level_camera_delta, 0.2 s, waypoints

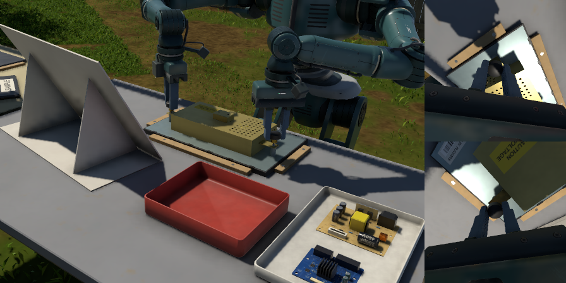R -93 451 1142, 0 100 0, 41 0 -91, 25. L 158 449 964, 0 100 -1, -99 0 -14, 25. Base. Camera 520, 1 44 90, 100 -3 0

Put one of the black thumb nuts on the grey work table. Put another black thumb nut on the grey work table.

R500500501499396500475 L500501501500396500475 B499500500
